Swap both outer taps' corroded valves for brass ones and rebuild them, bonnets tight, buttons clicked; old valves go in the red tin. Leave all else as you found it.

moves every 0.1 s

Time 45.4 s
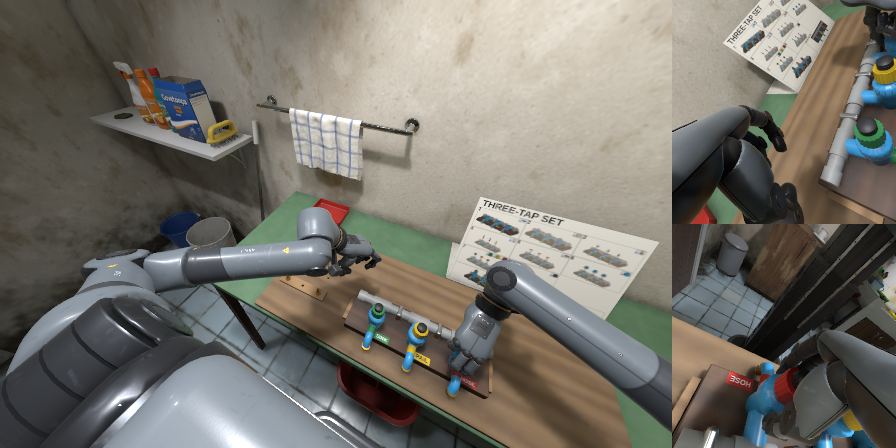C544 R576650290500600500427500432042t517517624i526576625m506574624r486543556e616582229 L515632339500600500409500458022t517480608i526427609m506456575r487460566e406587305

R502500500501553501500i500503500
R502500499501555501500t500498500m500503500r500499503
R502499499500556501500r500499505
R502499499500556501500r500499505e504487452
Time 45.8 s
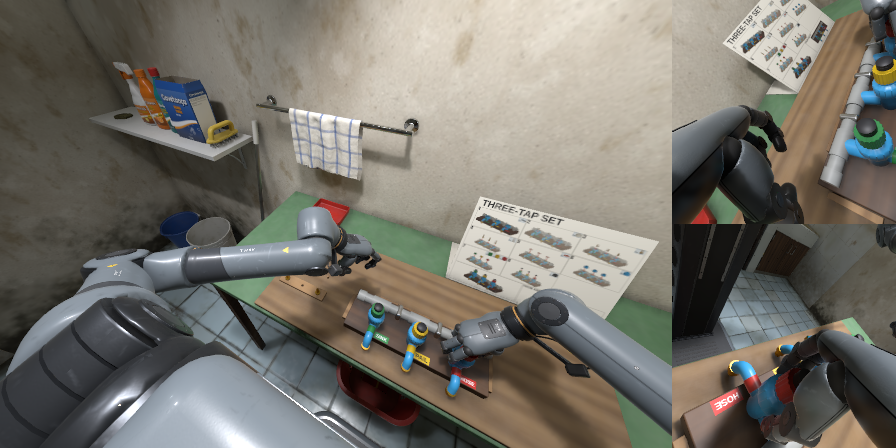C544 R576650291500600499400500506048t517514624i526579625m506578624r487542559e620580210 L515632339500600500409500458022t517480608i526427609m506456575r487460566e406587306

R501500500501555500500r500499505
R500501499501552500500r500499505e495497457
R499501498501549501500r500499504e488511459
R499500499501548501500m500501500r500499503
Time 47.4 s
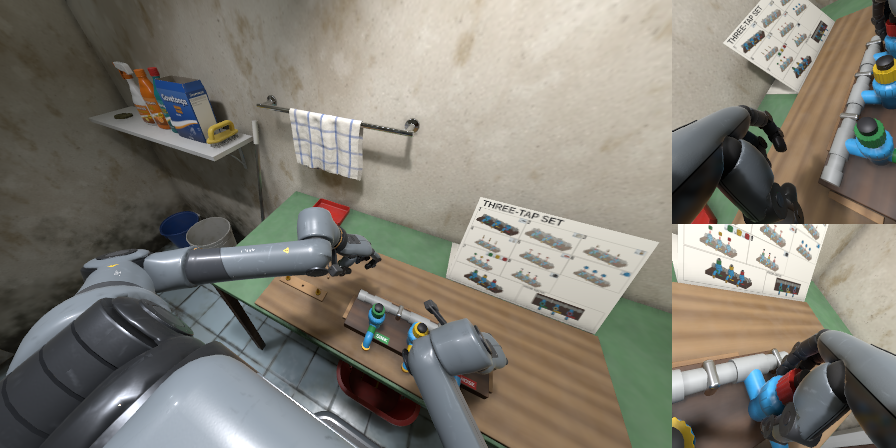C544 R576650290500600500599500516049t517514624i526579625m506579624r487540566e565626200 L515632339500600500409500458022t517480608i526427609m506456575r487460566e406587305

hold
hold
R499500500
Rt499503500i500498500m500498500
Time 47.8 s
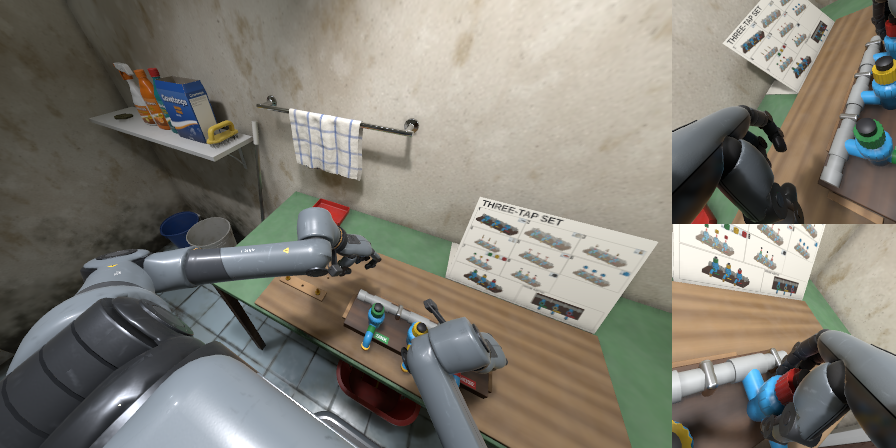C544 R576650290500600500599500516049t517514624i526579625m506579624r487540566e564626201 L515632339500600500409500458022t517480608i526427609m506456575r487460566e406588306

Rt499505500i500495500m500496500
R501500500500498500500t500505500m500496500
R501500500500496500500t500505500i500495500m500496500
R500500499500493500500t500501500i500499500m500501500
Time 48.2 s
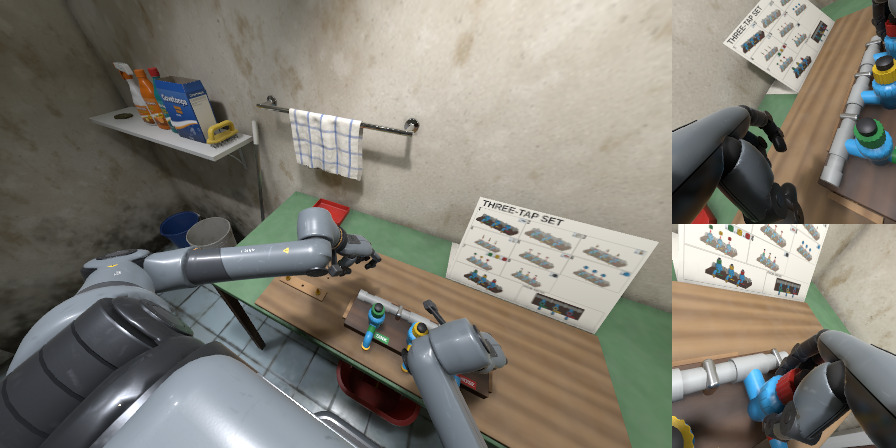C544 R576650290500600500598500518041t517517624i526574625m506575624r487540566e565626200 L515632339500600500409500458022t517480608i526427609m506456575r487460566e406588306

R500500499500488500500t500508499i500497500m500498500r500500499
R501500500500481500500t501515497i499493499m500495499r500500497
R501500500500470500500t501519496i499490498m500492498
R501500500500459500500r500500497e539480469
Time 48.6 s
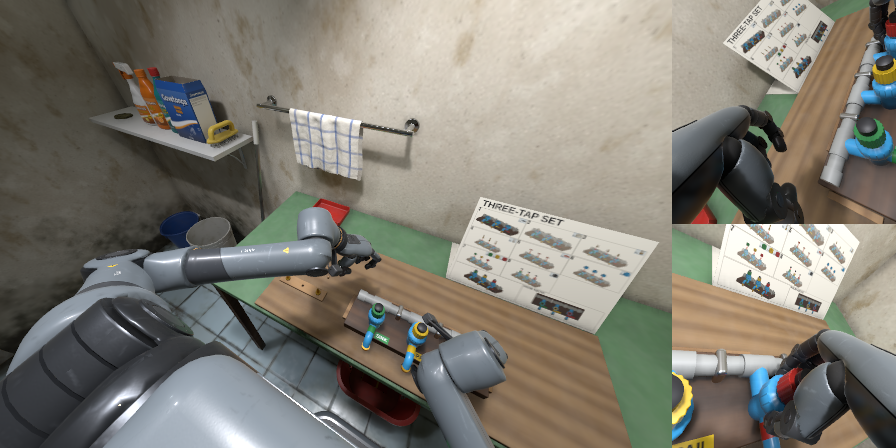C544 R576650290500600500589500546037t517520623i526573625m506572624r487540564e572623193 L515632339500600500409500458022t517480608i526427609m506456575r487460566e406587305

R502499500500451500500t501520496i499488498m500492498r500500497
R502499500500446500500
R501499501501445500500r500500497e555453477
R501499501501445500500t501518496i499490498m500494499
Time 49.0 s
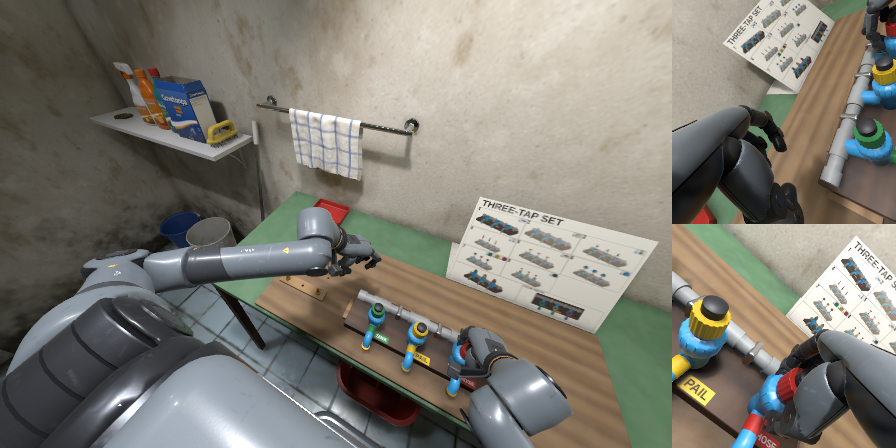C544 R576650290501600499532500595036t517520624i526573625m506572624r487540561e593608181 L515632340500600500409500458022t517480608i526427609m506456575r487460566e406587306

R501499501500445500500t501515497i499492498m500495499r500501497
R500499501500446500500t501512498i499493499m500497499
R501498501500449501500t501510498i500494499r500501498
R502498501500451501500r500501498e530457532
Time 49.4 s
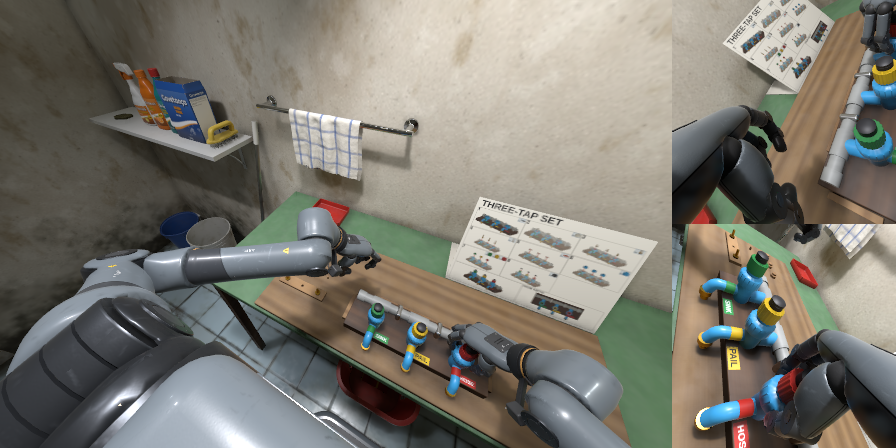C544 R576650290501600499454501589037t516520624i526574625m506572624r487541558e615583187 L515632339500600500409500458022t517480608i526427609m506456575r487460566e406588306

R502498502500452500500i499493499
R501498502500451500500t500511498i499492498m500496499r500501499
R500498501500448500500t500514498i499490498m500495499
R499498501500446500500
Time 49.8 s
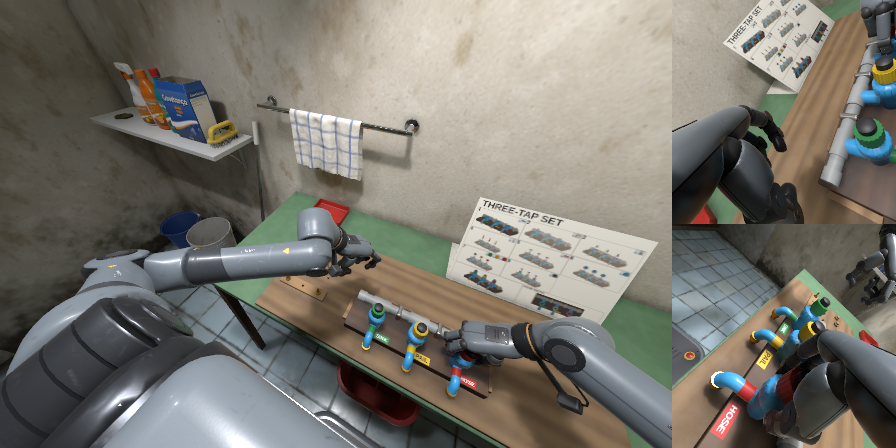C544 R576650290501600500406501534037t517520623i526574625m506572624r486543556e620578202 L515632339500600500409500458022t517480608i526427609m506456575r487460566e406588306

R499498501499445500500t501515497i499489498m500494498
R499498501499444500500t501514497i499490498
R498498501500443499500t501513498i499491499m500495499
R498497500500443499500t501512498m500496499
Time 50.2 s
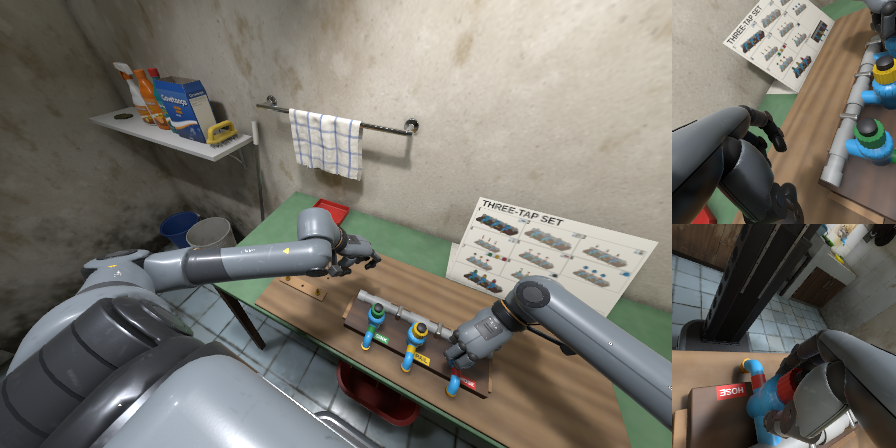C544 R576650290500600501411500454036t517520624i526574625m506572624r486543556e618582222 L515632339500600500409500458022t517480608i526427609m506456575r487460566e406588305

R499497500499448499500
R499498500499459499500t500510498i500493499m500497499e492496531
R499498500500472499500t500509499i500494499e497491521
R500498500500486499500t501507499i500495499m500498500
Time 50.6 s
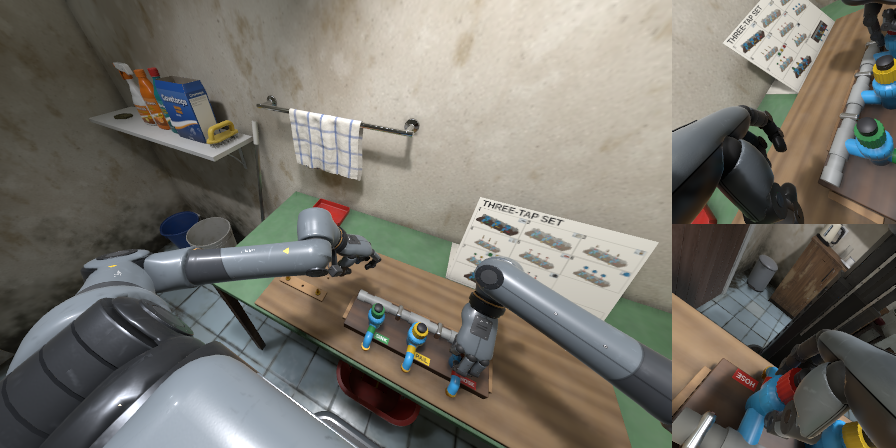C544 R576649290499600500454500411037t516520624i526574625m506572624r486543556e615581235 L515632339500600500409500458022t517480608i526427609m506456575r487460566e406588305

hold
Rr500500501
R500500500m500498499
hold
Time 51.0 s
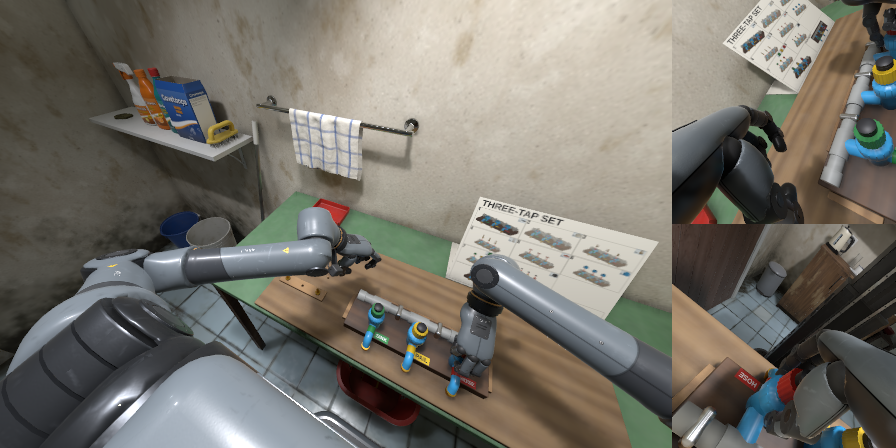C544 R576649290500600500457500410037t517519624i526574625m506573625r486543557e615580236 L515632339500600500409500458022t517480608i526427609m506456575r487460566e406587306

R499497500
R500492499t501509498i500494498m500497499e503492501
R500487499t501510498i499493498e505485502
R500483500t501512498i499492499m500496499e505484503
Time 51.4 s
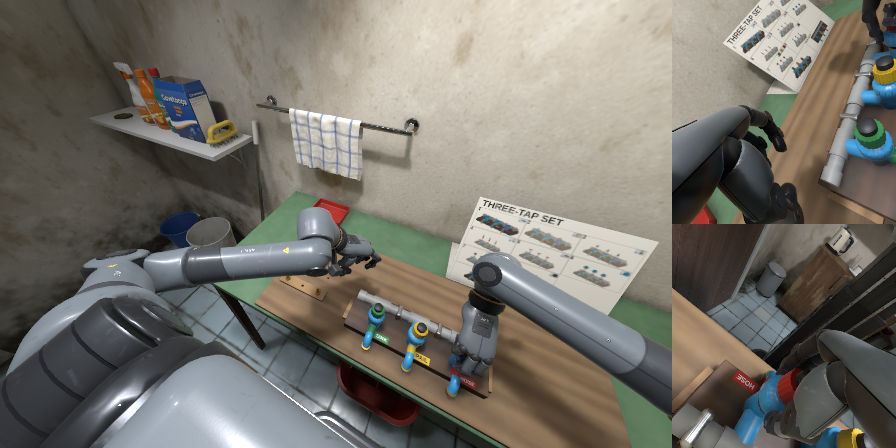C544 R576646290500600500457500410037t517519623i526574624m506572624r486543557e616577236 L515632339500600500409500458022t517480608i526427609m506456575r487460566e406587305

R499482500t501516497i499490498m500494498e504488501
R500482500t502520496i499488498m500492498e503491500
R500485500t502519496r500500499
R500492500t502518496i499489498m500493498
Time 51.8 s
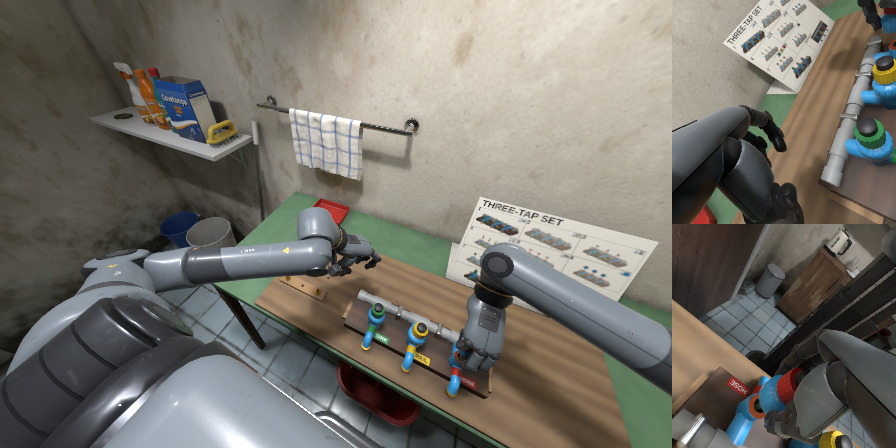C544 R576639290500600500457500410036t516520623i526573625m506572624r486543557e617573236 L515632339500600500409500458022t517480608i526427609m506456575r487460566e406587305

Rt502516497i499490498m500494498
Rt502515497i499491498
Rt502514498m500495499
Rt502513498
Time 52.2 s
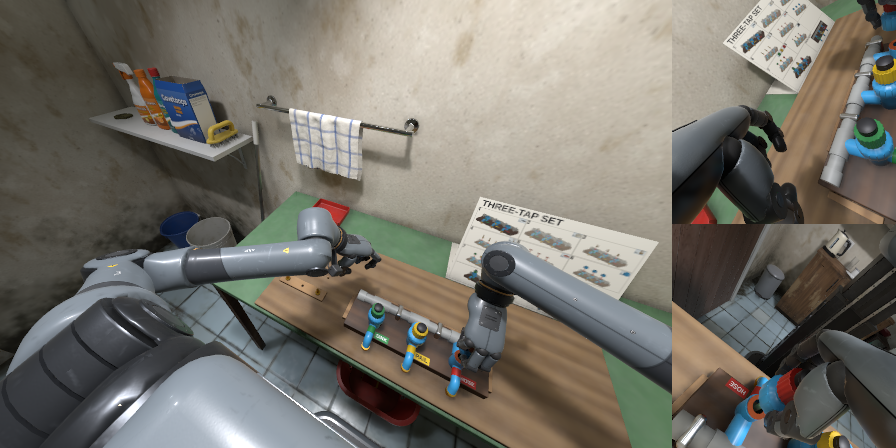C544 R576638290500600500457500410036t517520624i526573625m506572624r486543556e617573236 L515632339500600500409500458022t517480608i526427609m506456575r487460566e406588305

R504496498500502500500t502519496i499489498m500493498 L505500496
R510490496500507500500t502520496i499488498m500492498 L514500490500501500500
R522489492500511500500 L524500483
R535493487500514501500t502520495 L534500477500501500500
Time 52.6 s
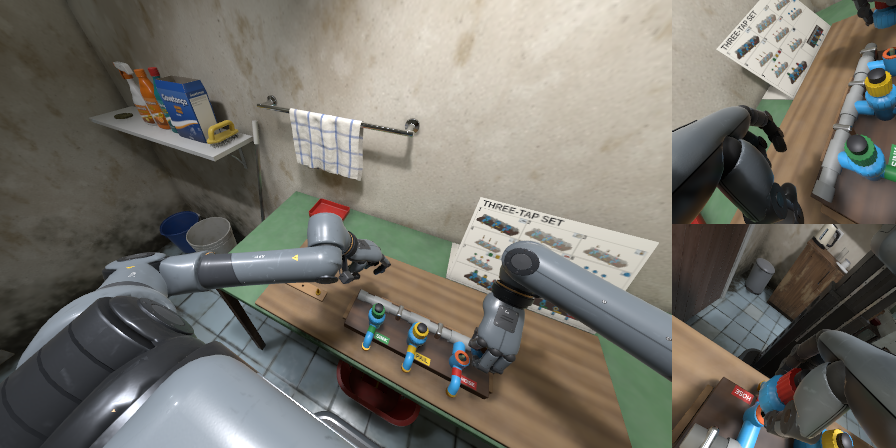C544 R583635288500600500447500415036t517520624i526573625m506572624r486543556e620570232 L522632334500600500409500458022t517480608i526427609m506456575r487460566e411591307

R543496484500517501500 L540500473500502500500
R546497483500517500500 L543499471
R546497483500517500500 L542500471500502500500
R545497484500517500500e505485474 L541500471
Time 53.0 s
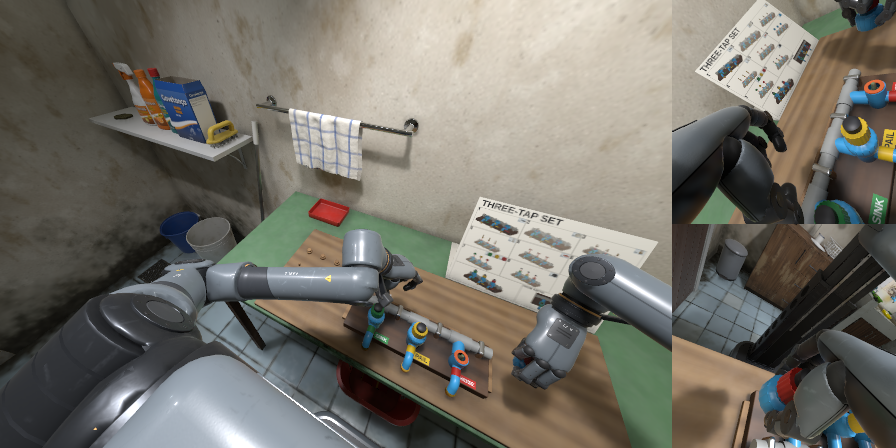C544 R602634281500600500427500432036t517520623i526573625m506572624r486543556e623565218 L540633322499600500408499461022t517480608i526427609m506456575r487460566e427601311

R544497484500517500500e504483477 L541500471500502499500
R545497484500517500500 L541500471
R545497484500516500500 L541500472500502500500
R544496484500516500500 L542500472500502500500
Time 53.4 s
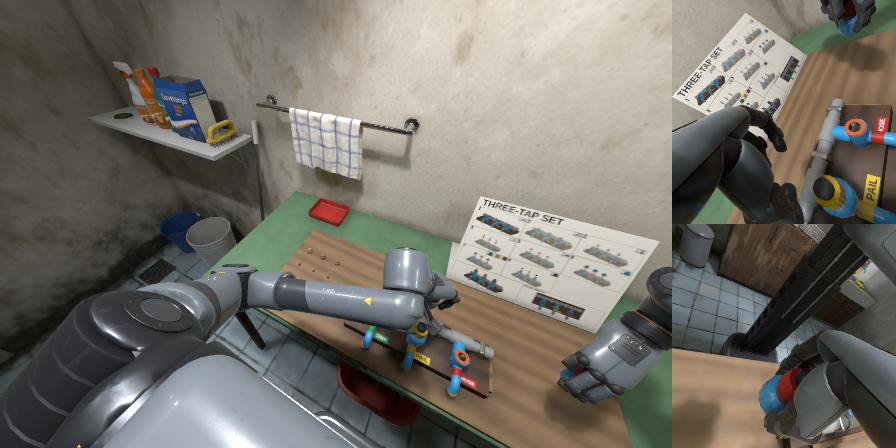C544 R621632274500600500412500452036t517520623i526573625m506572624r486543556e625559208 L558632309499600500407499464022t517480608i526427609m506456575r487460566e446607312

R537497486500514500500 L541501471500502499500
R527498490500510499500 L541501470500502499500
R515499494500506499500 L535508472
R506499498 L524521475500502499500
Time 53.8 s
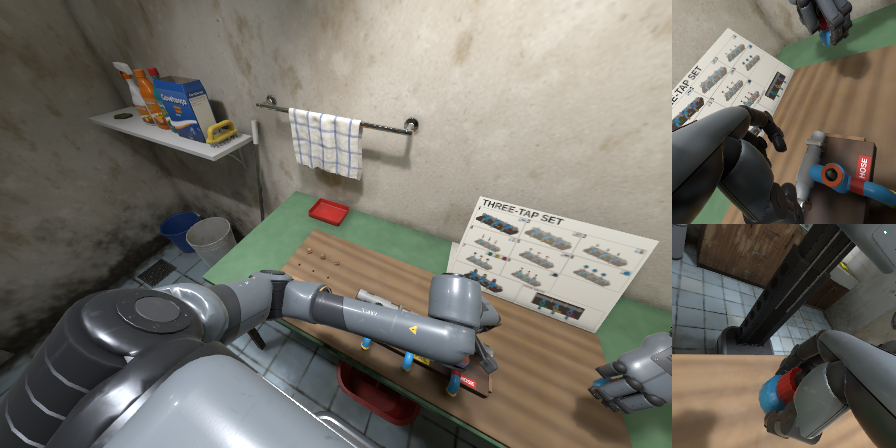C544 R631632270500600500406500465036t517520623i526573625m506572624r486543556e624557204 L574635297499600500406500466022t517480608i526427609m506456575r487460566e465609310

L512527481500502499500
L502524489
L498515495
R499499500 L498507498
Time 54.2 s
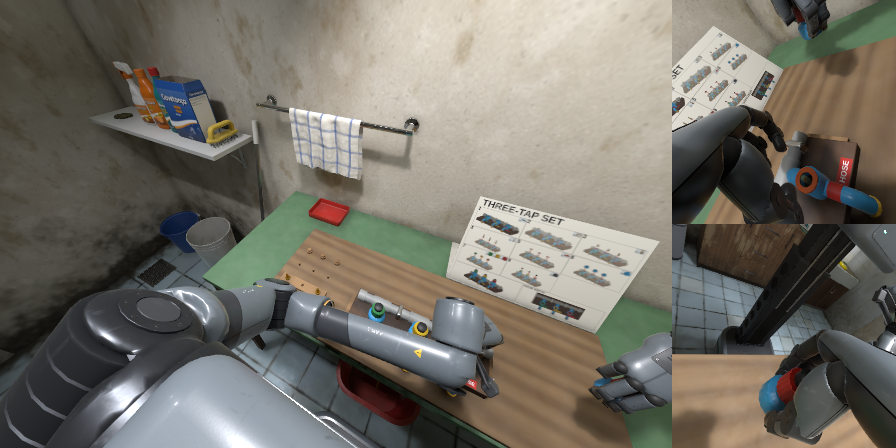C544 R631632270500600500407500464036t517520623i526573625m506572624r486543556e625557204 L576644292500600500405500467022t517480608i526427609m506456575r487460566e467612306

hold
hold
hold
L499509501
